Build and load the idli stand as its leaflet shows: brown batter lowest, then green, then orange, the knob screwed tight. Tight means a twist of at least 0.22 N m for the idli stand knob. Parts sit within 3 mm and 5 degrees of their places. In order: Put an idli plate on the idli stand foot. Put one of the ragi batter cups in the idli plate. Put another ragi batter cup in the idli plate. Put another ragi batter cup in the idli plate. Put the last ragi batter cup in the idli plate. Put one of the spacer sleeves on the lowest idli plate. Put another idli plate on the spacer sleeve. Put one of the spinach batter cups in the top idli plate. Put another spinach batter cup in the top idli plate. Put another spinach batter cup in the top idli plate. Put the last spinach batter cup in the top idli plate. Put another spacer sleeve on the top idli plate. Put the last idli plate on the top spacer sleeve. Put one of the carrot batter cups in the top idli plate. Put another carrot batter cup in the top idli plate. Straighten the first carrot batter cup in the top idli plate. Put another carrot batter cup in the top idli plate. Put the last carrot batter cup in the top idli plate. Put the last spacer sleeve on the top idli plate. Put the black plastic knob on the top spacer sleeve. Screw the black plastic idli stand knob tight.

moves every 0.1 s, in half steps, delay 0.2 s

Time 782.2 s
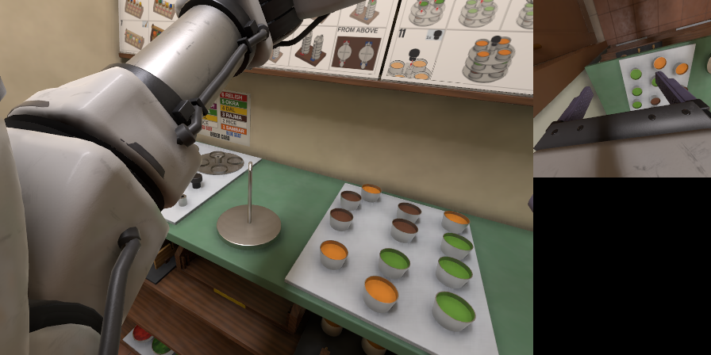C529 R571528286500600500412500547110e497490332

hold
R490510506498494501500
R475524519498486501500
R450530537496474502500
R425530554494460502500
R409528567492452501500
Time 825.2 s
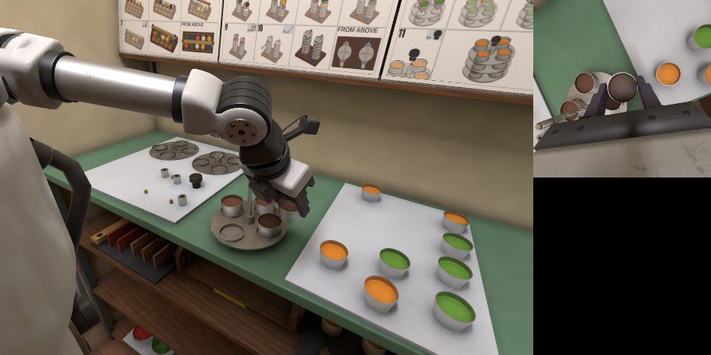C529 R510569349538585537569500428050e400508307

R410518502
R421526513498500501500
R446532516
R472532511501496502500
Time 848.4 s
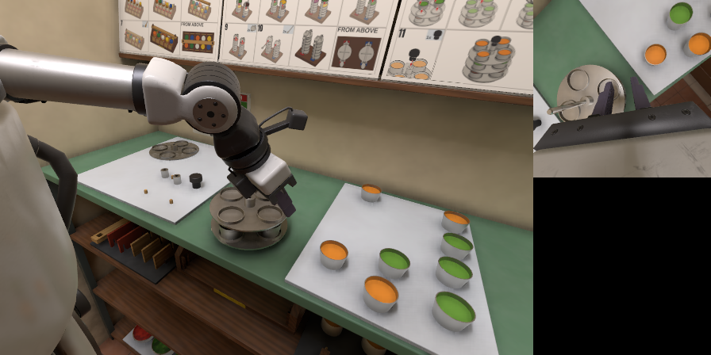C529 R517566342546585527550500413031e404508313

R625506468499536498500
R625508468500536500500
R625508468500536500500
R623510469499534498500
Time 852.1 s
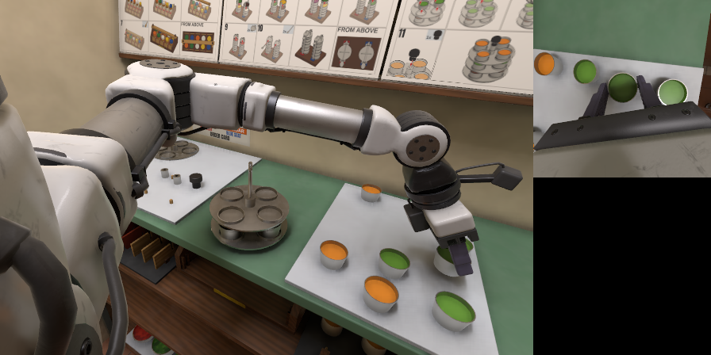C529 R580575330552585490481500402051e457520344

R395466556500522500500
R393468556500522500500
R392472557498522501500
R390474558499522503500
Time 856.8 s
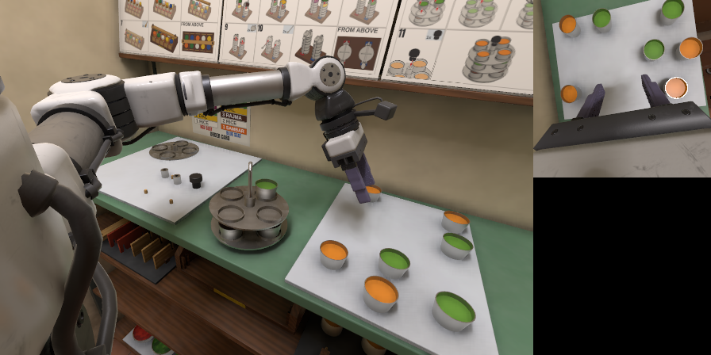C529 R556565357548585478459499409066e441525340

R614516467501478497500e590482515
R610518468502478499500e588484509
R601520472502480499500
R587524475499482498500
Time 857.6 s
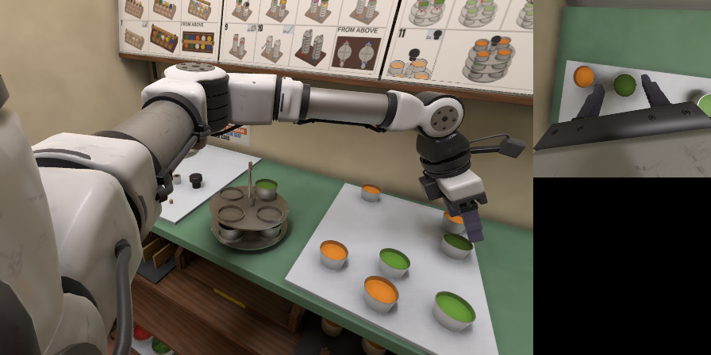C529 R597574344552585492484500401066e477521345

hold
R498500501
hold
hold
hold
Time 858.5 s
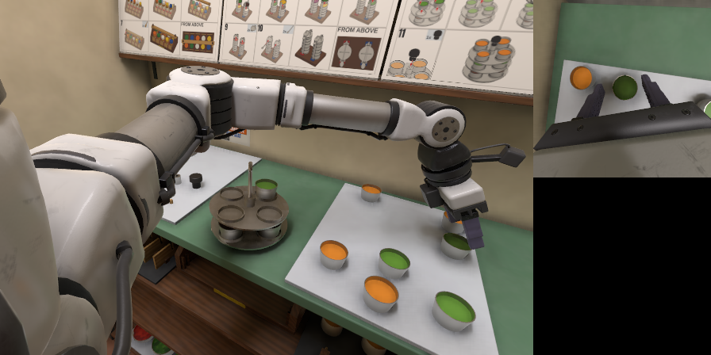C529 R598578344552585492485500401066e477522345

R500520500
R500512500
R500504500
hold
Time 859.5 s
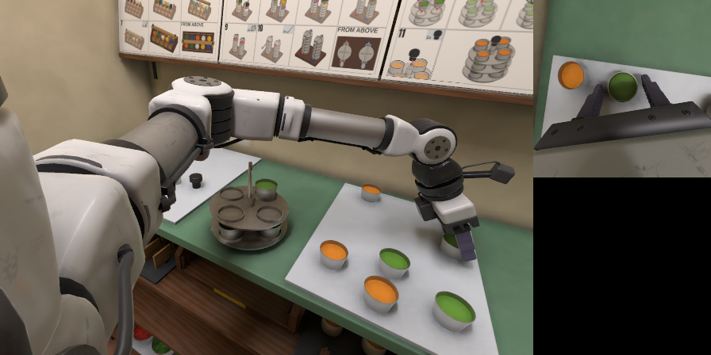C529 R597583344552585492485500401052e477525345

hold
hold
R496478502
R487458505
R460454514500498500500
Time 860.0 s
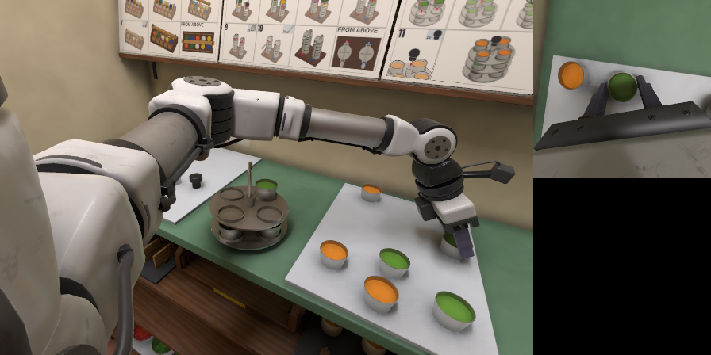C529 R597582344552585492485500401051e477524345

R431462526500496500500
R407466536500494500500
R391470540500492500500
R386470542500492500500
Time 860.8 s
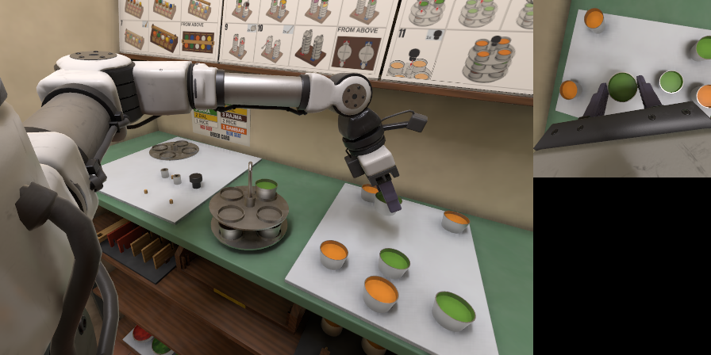C529 R558567359553585497495500400051e439518339

R381480542499492503500
R380480540501492502500
R380482538500492500500
R378484535500492500500
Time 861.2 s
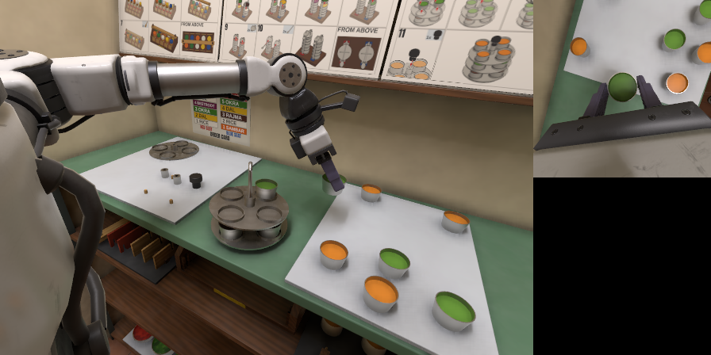C529 R532562367553585501501500400051e419519329

R378488530498490501500
R377494522498490501500
R379502510500490500500
R394510489500488500500
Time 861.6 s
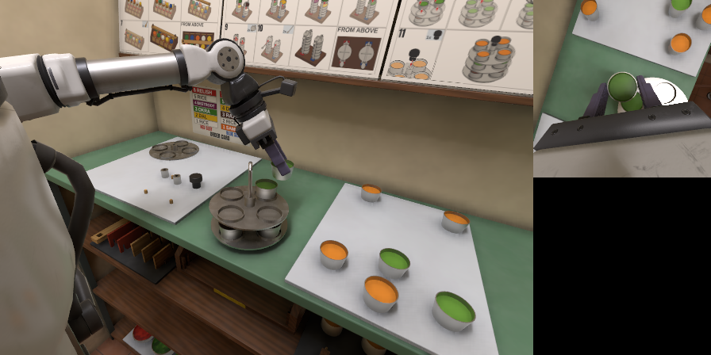C529 R508559373553585504507500400051e407520319

R416518474501488502500
R447526472501492502500
R474528478
R491520489
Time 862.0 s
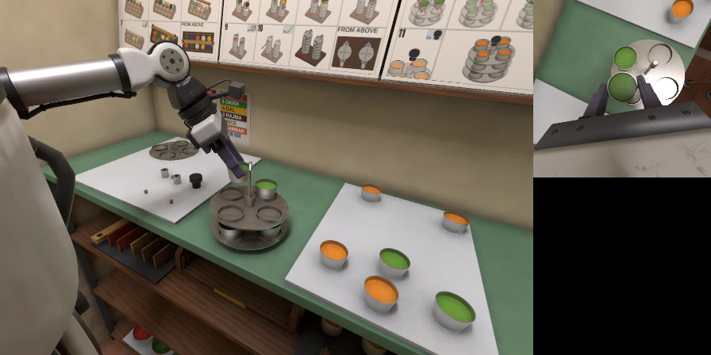C529 R486563369552585509516501401051e393525300

R497508497
hold
hold
hold
R499516498
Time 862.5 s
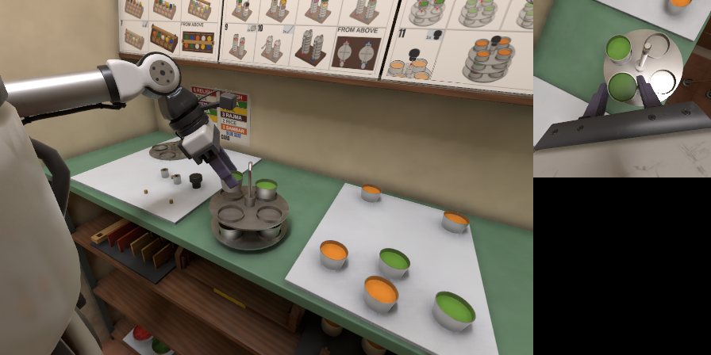C529 R485566368552585509516500401051e392526299

R498530496
R499524498
R500510500500498500500
hold
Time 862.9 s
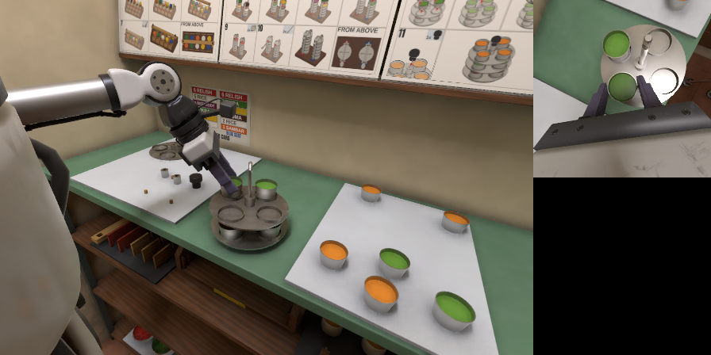C529 R485570367552585509516500401051e391528298

hold
R500502500500500500510
R500502500500500500507
hold
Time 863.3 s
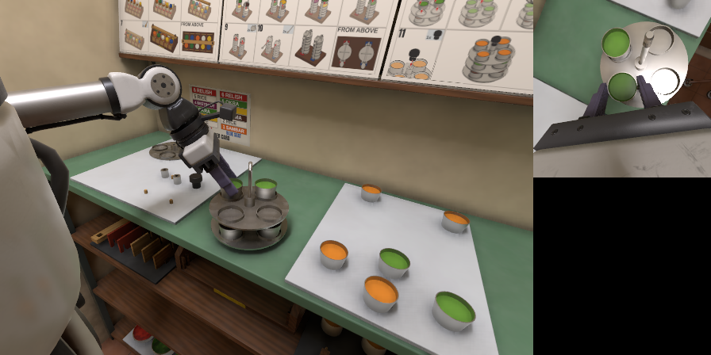C529 R485570367552585509517500401051e391528298

R500500500
hold
hold
hold
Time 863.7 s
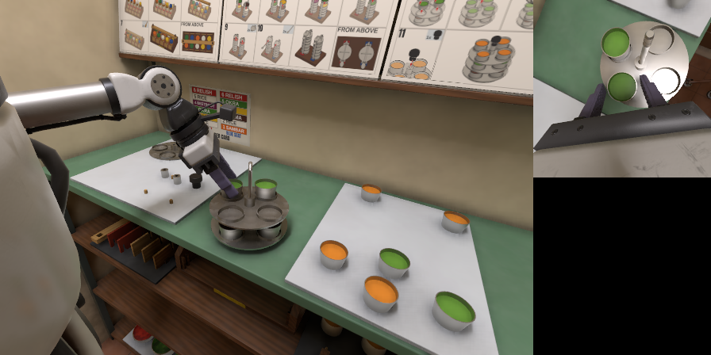C529 R485571367552585509517500401058e391528298

hold
R501478497
R503458492
R517456478
R535466464500498500500
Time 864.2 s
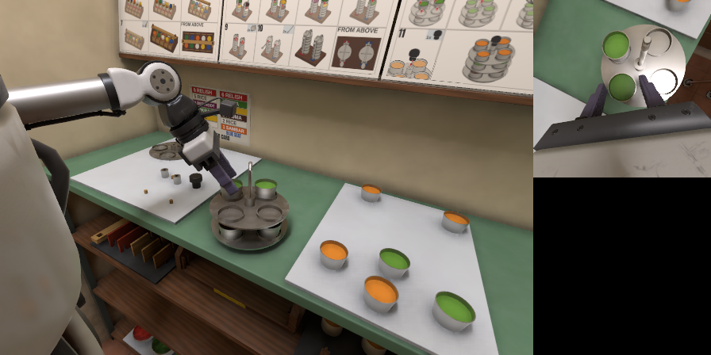C529 R485566367552585509517500401058e391526298

R562474466500492500500
R584478472500486500509
R597486473497480499500
R601494472499474498500
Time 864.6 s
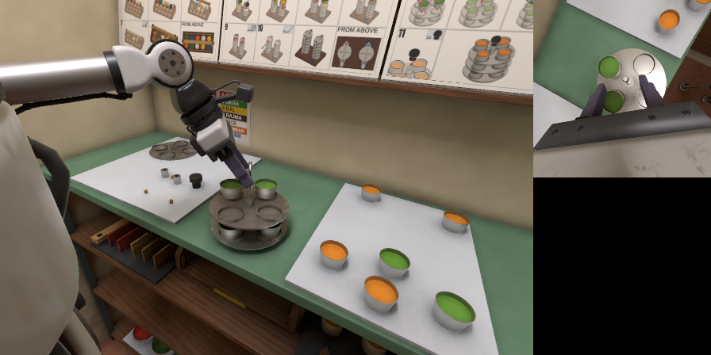C529 R495560361552585512521501402058e392521299

R599502466500470500500
R594508461500466500500
R593514458500464500500e575434556
R590518455499462498500e584472569
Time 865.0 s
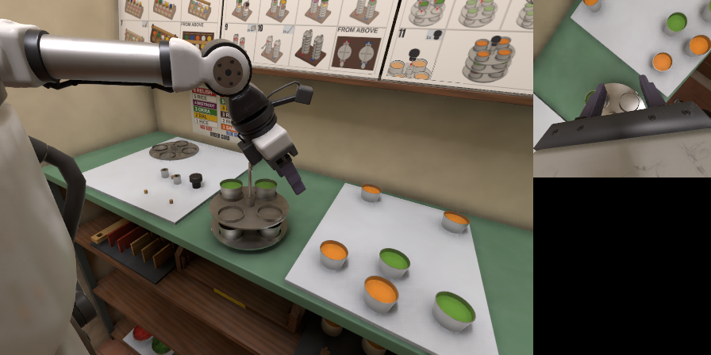C529 R517559354548585521541500409066e402508310

R586520452499462498500e594494576
R586522452499462498500e612518584
R586524452500460500500e630514581
R584528451500460500500
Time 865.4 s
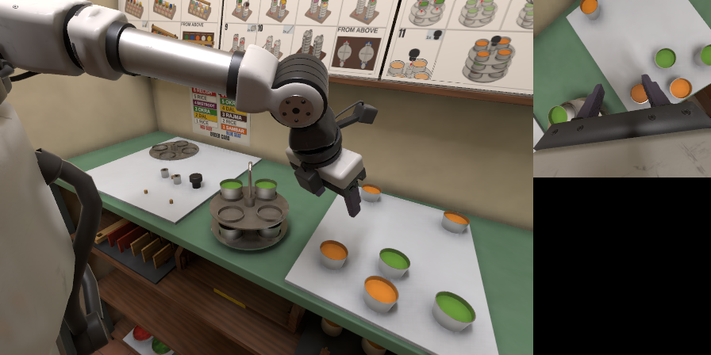C529 R536563344540585534564500423067e421500324

R578530453500464500500
R569532457500468500500
R548534470500476500500
R526532483500486500500
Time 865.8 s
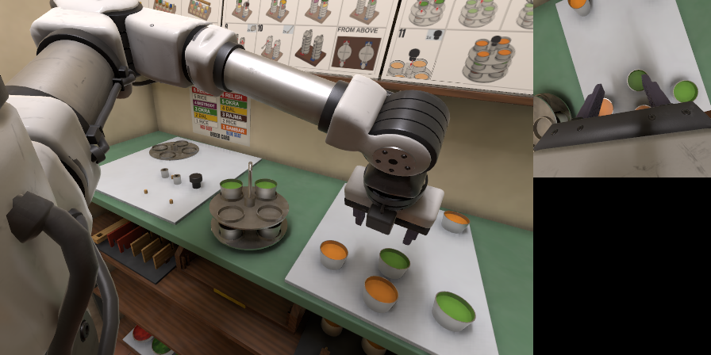C529 R554570334529585544583500444067e451501339

R510518494
hold
hold
hold
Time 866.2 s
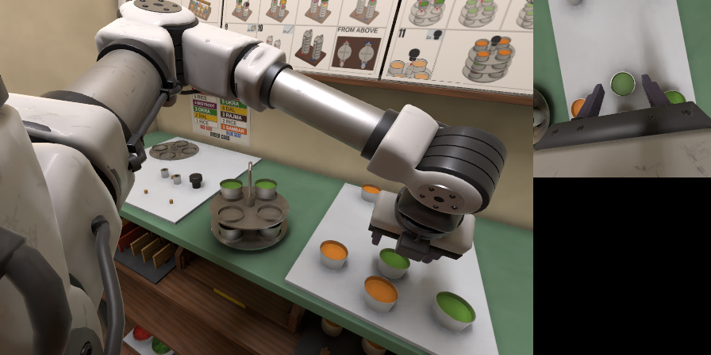C529 R560575331525585547588500452067e467503342

R500502500
hold
R500500500
hold
R498502501
R500514506
R505528511
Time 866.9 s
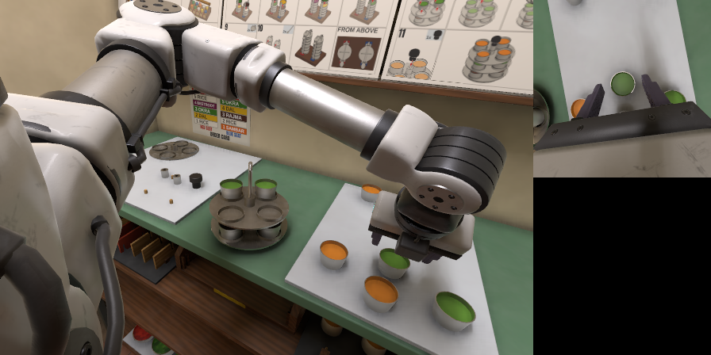C529 R560575331525585546588500452067e466503342

R504534509
R502534504
R500522500
R500510500
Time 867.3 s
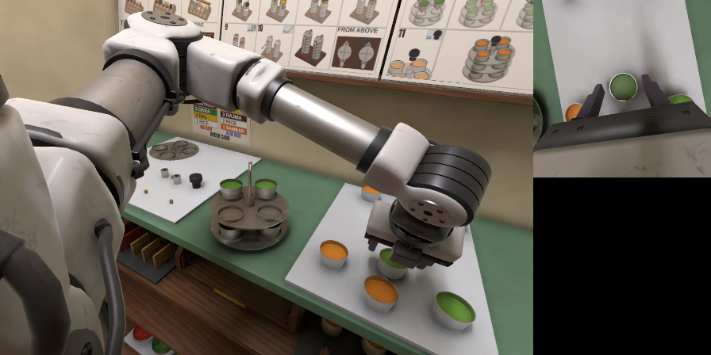C529 R560582332525585546588500452067e468507343

hold
hold
R500500500500500500474
hold
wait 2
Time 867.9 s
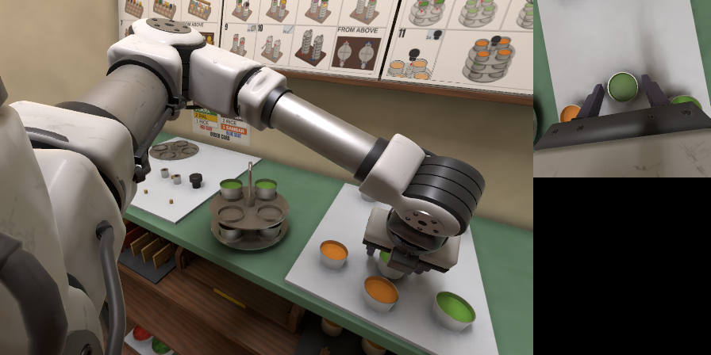C529 R560583333525585547588500452067e468508343

hold
hold
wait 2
R498478501500498500500
R491458504500496500500
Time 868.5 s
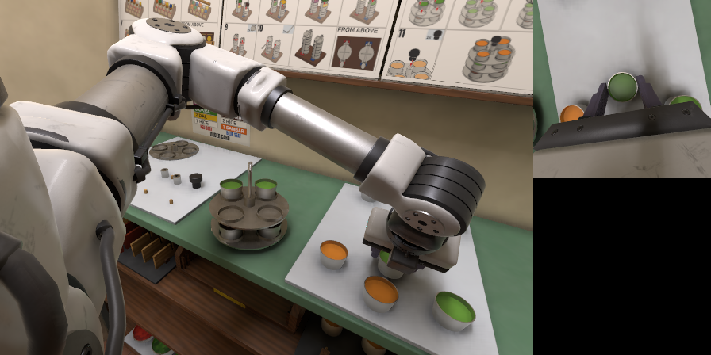C529 R560583333525585547588500452051e468508343

R464450513500488500500
R434454525500476500500
R412460534500468500500
R400466536500464500500e414492481
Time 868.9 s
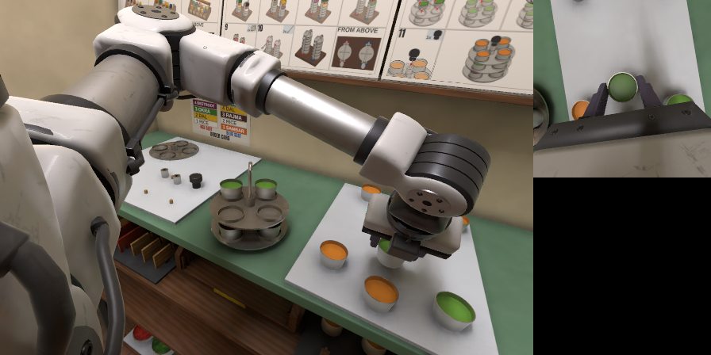C529 R555575334522585548591500458051e460503341

R397470538500462500500e410512481
R395472539500462500500e411508473
R393476539501462502500
R395478539501462502500
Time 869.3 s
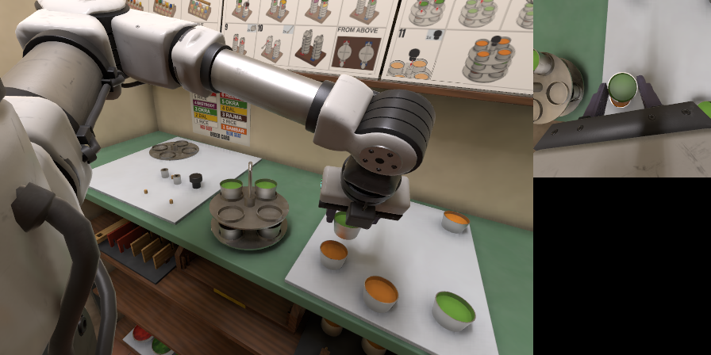C529 R536568341511585552598499480051e445502338

R402484536500464500500
R411492532500468500500
R440506522501476502500
R469518513501486502500
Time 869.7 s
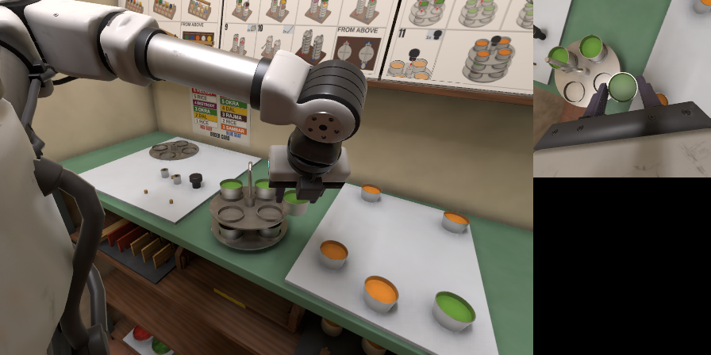C529 R511563350495585552599499511051e423501327

R487516505
hold
hold
hold
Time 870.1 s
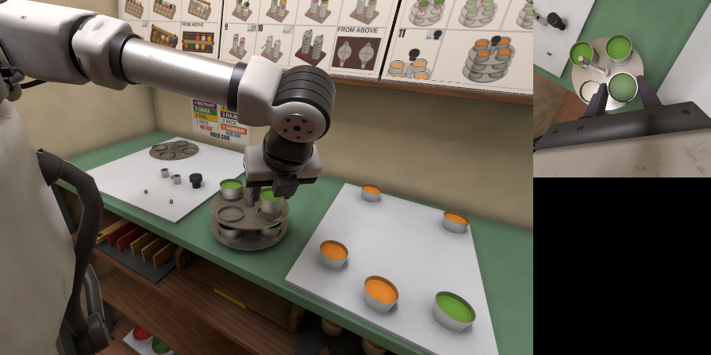C529 R504566352489585552598500520051e421502326

hold
R500514500
R500524500
R502520499
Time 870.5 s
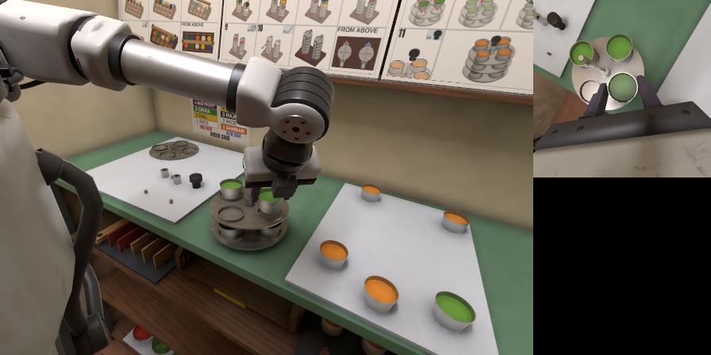C529 R504566352489585552598500520051e421502326

R502510499
hold
hold
R500500500500500500510
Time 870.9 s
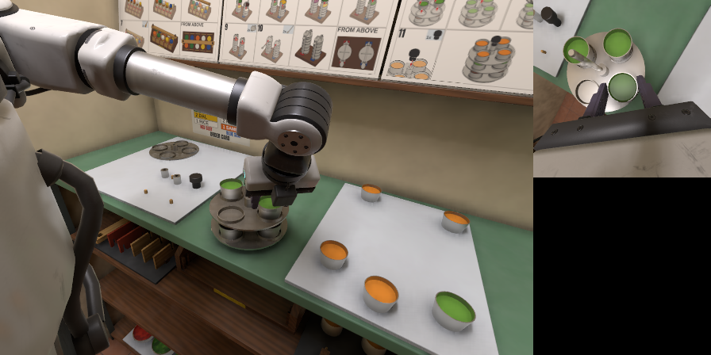C529 R504570352489585552598500520051e422504327

R500500500500500500507
hold
hold
hold
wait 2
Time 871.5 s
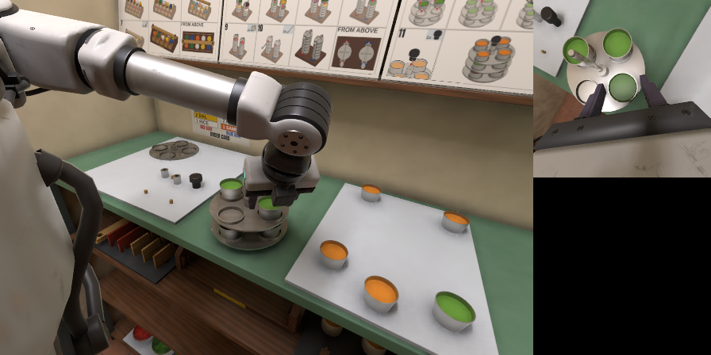C529 R504570352489585552598500520058e422504327

hold
R499480498
R505462496500502500500
R526464483500512500500
R550478469500522500500
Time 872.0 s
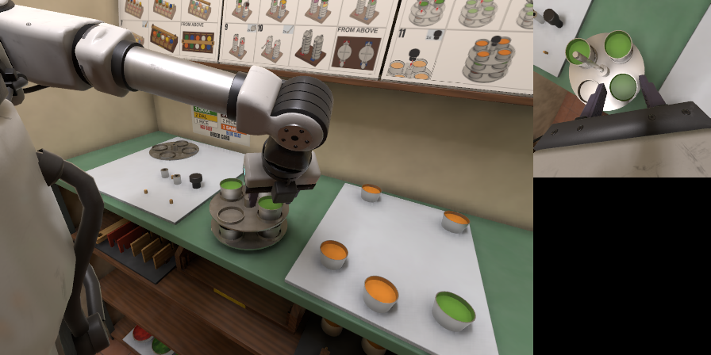C529 R504567352490585552598500520058e422503326

R572492453500532500500
R585500444500538500508
R592504441500540500500
R592508441500542500500
